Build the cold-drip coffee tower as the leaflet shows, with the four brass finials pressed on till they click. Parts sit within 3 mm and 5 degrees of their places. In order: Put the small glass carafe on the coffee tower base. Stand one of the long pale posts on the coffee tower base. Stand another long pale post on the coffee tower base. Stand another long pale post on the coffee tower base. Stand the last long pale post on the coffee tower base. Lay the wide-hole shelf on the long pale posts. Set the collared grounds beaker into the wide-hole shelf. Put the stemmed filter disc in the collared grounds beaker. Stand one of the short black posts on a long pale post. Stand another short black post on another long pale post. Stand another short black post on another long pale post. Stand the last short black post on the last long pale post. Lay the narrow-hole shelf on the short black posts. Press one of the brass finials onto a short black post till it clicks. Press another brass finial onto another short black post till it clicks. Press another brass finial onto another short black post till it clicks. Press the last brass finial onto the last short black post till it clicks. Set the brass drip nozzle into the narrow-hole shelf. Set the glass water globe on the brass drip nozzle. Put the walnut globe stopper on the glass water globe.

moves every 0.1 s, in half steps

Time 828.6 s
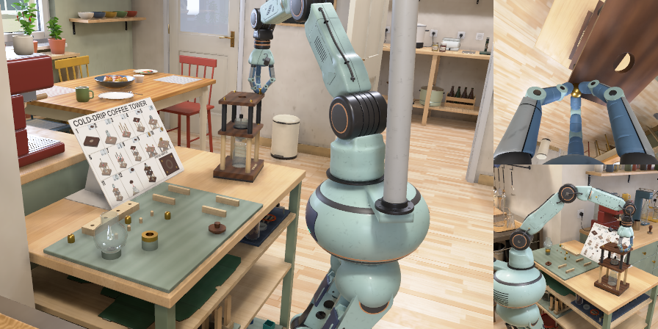C520 R516588708500600500405500532011t500487645i512507645m488507645e548509629

hold
hold
R500506500
R500510500
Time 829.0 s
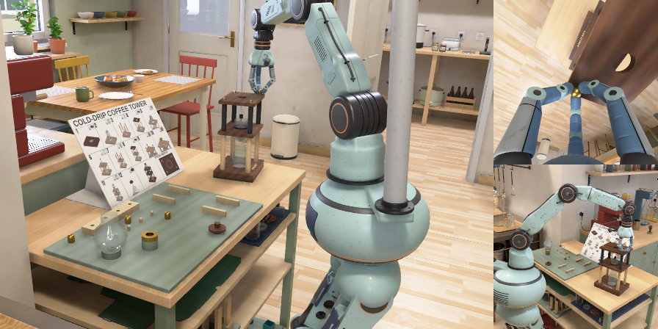C520 R516589708500600500405500532011t500487645i512507645m488507645e548509629

R500508500
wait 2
Rt500513493i483490490m517490490
Rt500499500i499500500m501500500
Rt500498500i502501500m498501500
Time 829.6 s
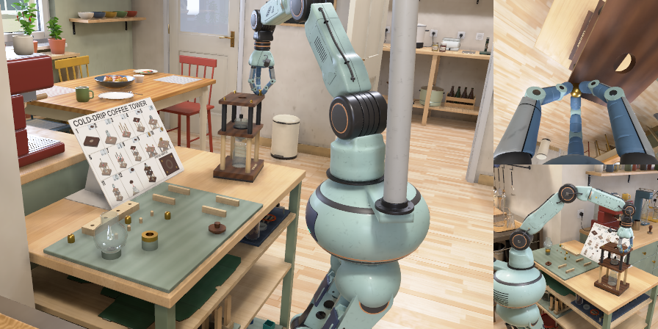C520 R516590708500600500405500532014t500486646i513507646m487508646e548509629

Rt500496500i503502500m497502500
Rt500492500i507504500m493504500
Rt500491500i508505500m492505500
Rt500493501m494503501
